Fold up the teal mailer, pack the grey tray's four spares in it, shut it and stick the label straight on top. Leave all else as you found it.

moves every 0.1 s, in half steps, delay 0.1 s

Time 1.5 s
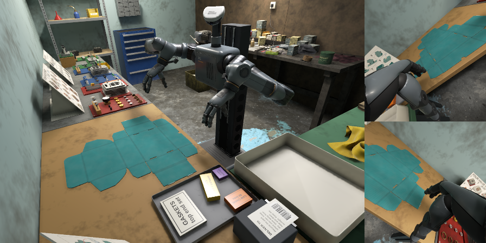C530 R462607533500600500414500449096t517487622i529606624m506607625r482607621e447569629 L535617456500600500586500550096t517513622i529394623m506393625r482393621e627612501

hold
R500496500 L500496500
R500488500e500488500 L500488500e500488500
R500476500e500476500 L500476500e500476500
R500466500e500466500 L500466500e500466500
R502456501e500460500 L500456503e498460499
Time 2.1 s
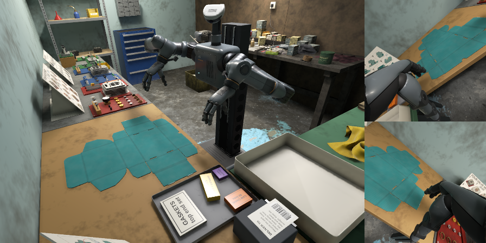C530 R462605533500600500414500449096t517487622i529606624m506607625r482607621e447566629 L535614456500600500586500550096t517513622i529394623m506393625r482393621e627610501

R502450501e500454500 L499448502e497456497
R500448500e500452500 L500448500e498454496
R500458500e500458500 L501458498e500458500
R500460500e500460500 L502460501e502458501
R500462500e500460500 L500462500e502460501
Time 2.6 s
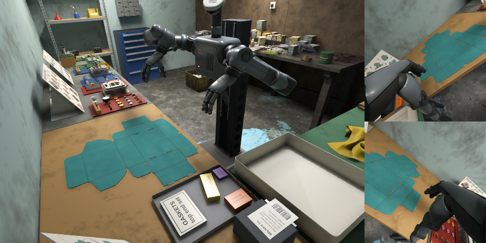C530 R462591533500600500414500449096t517487622i529606624m506607625r482607621e448554629 L535600456500600500586500550096t517513622i529394623m506393625r482393621e626598501

R499460502e500460500 L500460500e500460500
R500458503e500460500 L500458500e500460500
R500458500e500458500 L500458500e500458500
R500458500e500458500 L500458500e500458500
R500460500e500458500 L500460500e502458501
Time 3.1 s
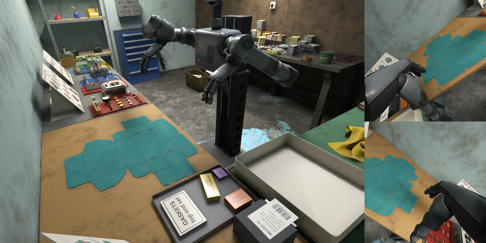C530 R462581533500600500414500449096t517487622i529606623m506607625r482607621e447543629 L535589456500600500586500550096t517513622i529394623m506393625r482393621e626587501

R500460500e500458500 L500460500e502458501
R500458500e500458500 L502460501e500460500
R500460500e500462500 L502460501e500462500
R502464501e500464500 L500462500e500462500
R502464501e500464500 L500464500e500462500
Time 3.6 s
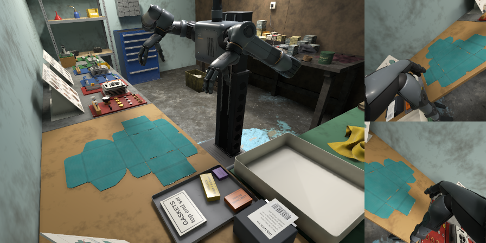C530 R462569533500600500414500449096t517487622i529606623m506607625r482607621e448531629 L535578456500600500586500550096t517513622i529394623m506393625r482393621e627575501

R500468500e500466500 L500468500e500466503
R500478500e499472502 L499478502e502470504
R500492500 L499490502
hold
hold
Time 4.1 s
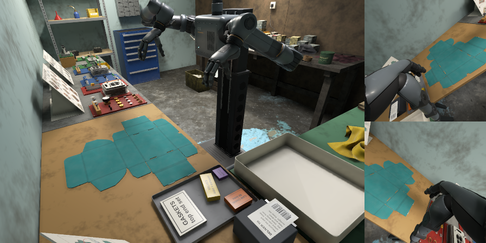C530 R462563533500600500414500449096t517487622i529606623m506607625r482607621e447524629 L535572456500600500586500550096t517513622i529394623m506393625r482393621e627567501

hold
hold
hold
B500500504
B500500512
B500500522
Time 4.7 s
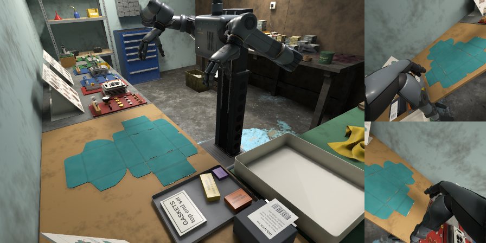C530 R462563533500600500414500448096t517487622i529606623m506607625r482607621e447524629 L536571456500600500586500551096t517513622i529394623m506393625r482393621e627567502

L504500498 B500500531
R504498498 B500500540
B500500547
B500500554
B500500560
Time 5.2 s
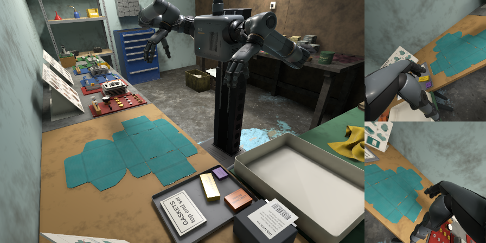C530 R474563519500600500422500437096t517487622i529606623m506607625r482607621e445524614 L558572453500600500578500562096t517513622i529394623m506393625r482393621e640568510

R501500498 B500500566
L503500500 B500500571
B500500575
B500500579
B500500581
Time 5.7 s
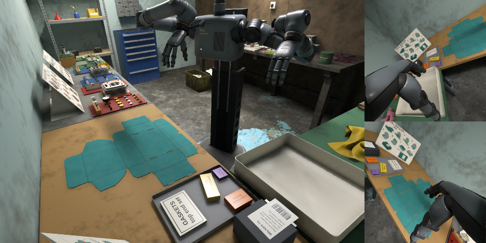C530 R500563498500600500442500419096t517487622i529606623m506607625r482607621e448524583 L598572456500600500559500581096t517513622i529394623m506393625r482393621e661568532

L500498503 B500500582
B500500582
B500500581
B500500579
B500500576
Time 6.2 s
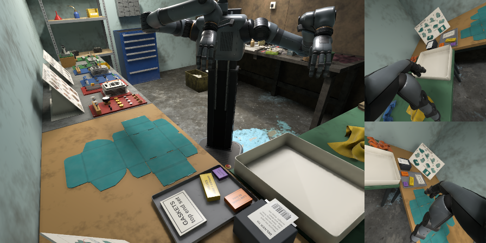C530 R532563484500600500466500406096t517487622i529606623m506607625r482607621e460524549 L638572472500600500535500594096t517513622i529394623m506393625r482393621e679568565

B500500572
B500500567
B500500561
L498498499 B500500554
B500500547
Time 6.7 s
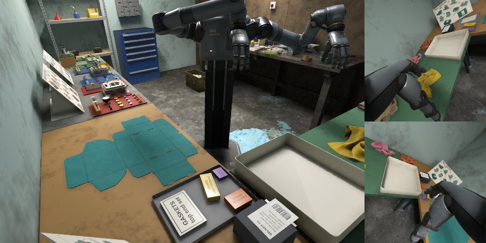C530 R566563480500600500492500400096t517487622i529606623m506607625r482607621e479524523 L671572496500600500509500600096t517513622i529394623m506393625r482393621e686568597

R497500500 B500500539
L497500500 B500500531
B500500522
R496500499 L497500497 B500500513
B501500505
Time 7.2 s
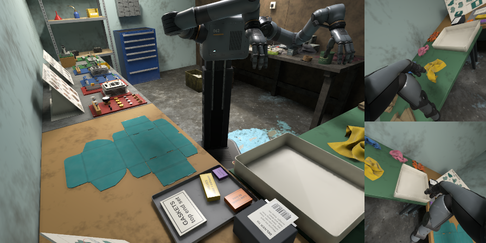C530 R584563482500600500507500400096t517487622i529606623m506607625r482607621e491524512 L686572512500600500494500600096t517513622i529394623m506393625r482393621e686568614

B508500501
B520500502
B533500504
B544500506
B553500508
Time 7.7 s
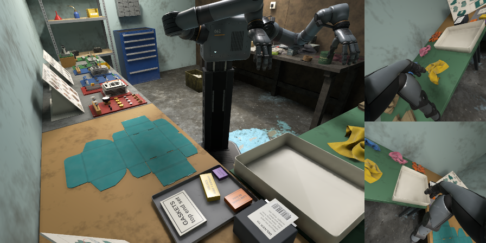C530 R585562475500600499508499400096t517487622i529606624m506607625r482607621e493524503 L687571506500600500493500600096t517513622i529394623m506393625r482393621e687568608

B559501509
L498500499 B562501509
B561501508
B558500506
R499498502 B552500506
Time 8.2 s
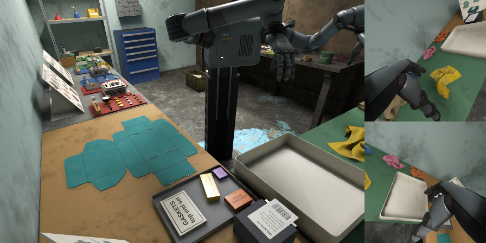C530 R593563439500600500511500401096t517487622i529606623m506607625r482607621e499524469 L693572474500600500490500599096t517513622i529394623m506393625r482393621e689567580

B543500506
B533500506
B520500503
B508500500
B501500495
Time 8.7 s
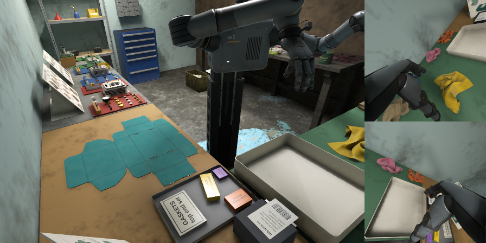C530 R597563421500600500513500401096t517487622i529606623m506607625r482607621e503524447 L697572457500600501488499599096t517513622i529394623m506393625r482393621e692567561

B500500487
B500500477
L498500493 B501500467
B502500459
R496500499 L497500497 B503500453
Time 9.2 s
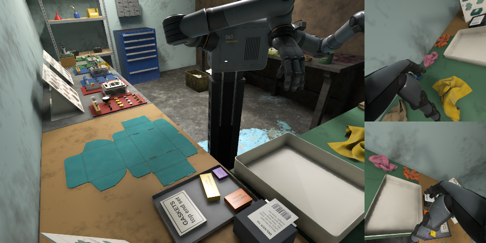C530 R588562420500600500505500400096t517487622i529606623m506607625r482607621e497524450 L690572448500600500496500600096t517513622i529394623m506393625r482393621e692567553

B503500447
B503500441
B503500435
L498500499 B504500430
B504500425
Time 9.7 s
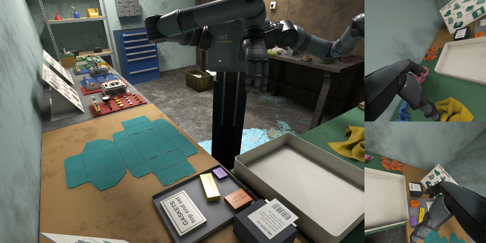C530 R559562418500600500483500401096t517487622i529606623m506607625r482607621e479524466 L666572423500600500518500598096t517513622i529394623m506393625r482393621e691567526

R497500500 B504500422
R497500500 L497498500 B504500419
B505500418
B505500417
B504500417
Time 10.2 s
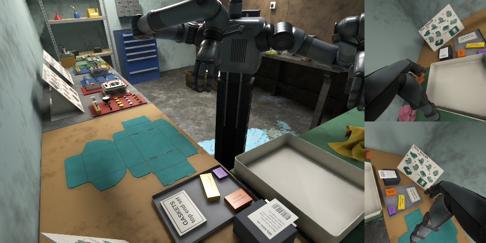C530 R522562424500600500455500411096t517487622i529606623m506607625r482607621e460524494 L625571398500600500546500589096t517513622i529394623m506393625r482393621e680567489

B504500418
B504500421
B504500425
B504500429
B504500434
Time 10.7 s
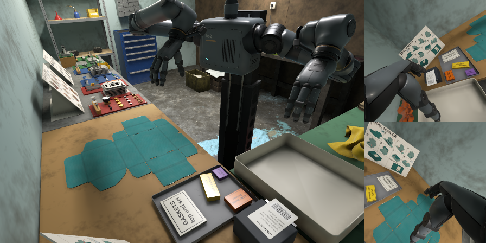C530 R488563442500600500431500428096t517487622i529606623m506607625r482607621e450524527 L579571386500600500570500571096t517513622i529394623m506393625r482393621e658567456

L503500500 B503500439
B503500446
B503500453
B502500461
R501500498 L503500500 B501500468
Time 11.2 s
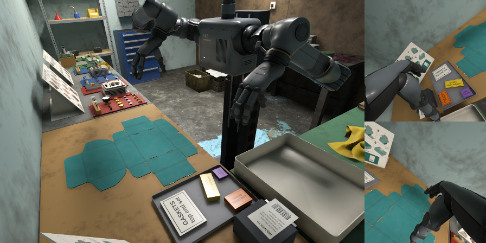C530 R468562460500600500417500444096t517487622i529606623m506607625r482607621e449524553 L545571386500600500584500555096t517513622i529394623m506393625r482393621e637567438

B501500477
R504498498 B501500486
L503500500 B501500495
hold
hold
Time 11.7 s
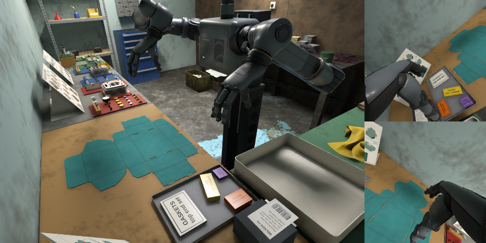C530 R463562466500600500414500450096t517487622i529606623m506607625r482607621e450524562 L536571388500600500587500550096t517513622i529394623m506393625r482393621e628567432

hold
hold
hold
hold
Lm500505500r500501500
Lm500529496r502518501
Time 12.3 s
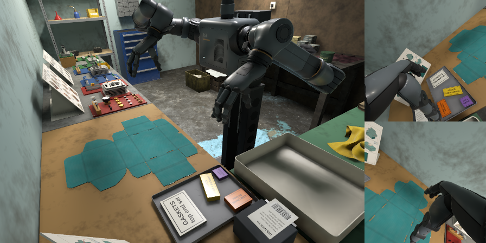C530 R464562466500600500414500449096t517487622i529606623m506607625r482607621e450524561 L536571388500600500587500550096t517513622i529394623m506393625r482393621e628567433

Li500501500m500553478r504547491
Lm500554461r505563462
Lm500533456r503546446
Lm500512471r501520457
Lm500501489
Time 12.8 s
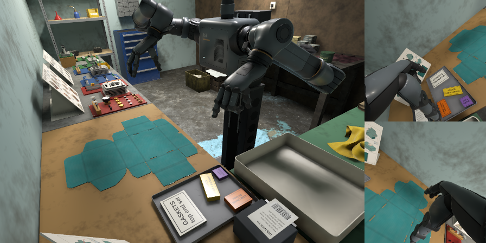C530 R464562465500600500414500449096t517487622i529606623m506607625r482607621e450524561 L536571388500600500587500550072t517513622i529395624m506454588r487458588e628567433

Lm500501496r500500494
hold
Rm500495500r500499500
Rm500471496r502482501
Rm500447478r504452490
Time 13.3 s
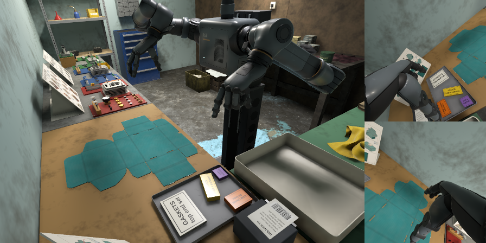C530 R464562465500600500414500449096t517487622i529606623m506607625r482607621e450524561 L536571388500600500587500550071t517513622i529395623m506456575r487460567e628567433

Ri500499500m500446461r505438462
Rm500467456r503455450
Rm500488471r501481461
Rm500499489r500497479
Rm500499496r500500492
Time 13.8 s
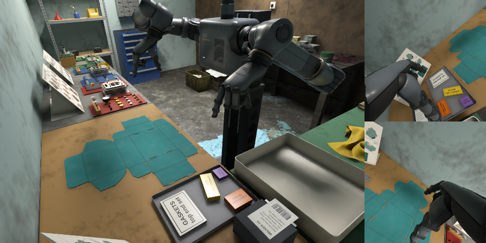C530 R464562466500600500414500449071t517487622i529605624m506545582r487541580e450524561 L536571388500600500587500550071t517513622i529395623m506456575r487460567e628567433

Rr500500495
R503502500500500497500
R508504499498498493500
R518510497496496486500
R529514494494496479500e497514503
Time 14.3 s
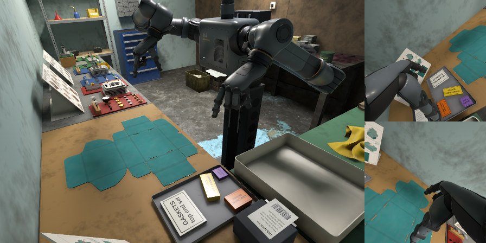C530 R464563465502600499414502449071t517487622i529605624m506544575r487541567e450524561 L536572388500600500587500550071t517513622i529395623m506456575r487460567e628567433

R539516492492494472500e496518507
R549516489489494464500e494528513
R559512490487494454500e495532512
R566504488485494447500e495534515
R570494487482498439500e496542517
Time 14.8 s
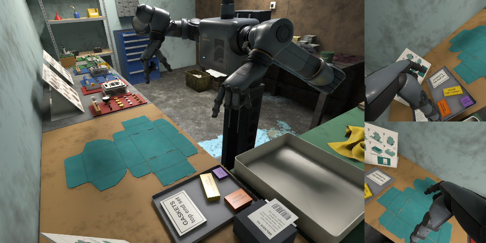C530 R478567463532594492421522444071t517487622i529605624m506544575r487541567e448531564 L536571388500600500587500550071t517513622i529395623m506456575r487460567e628567432

R568478485478502431500e496550523
R564460484475506425500e498552527
R551442484473510418500e501558530
R531426482474516411500e503562530
R503410481473522405500e507564535
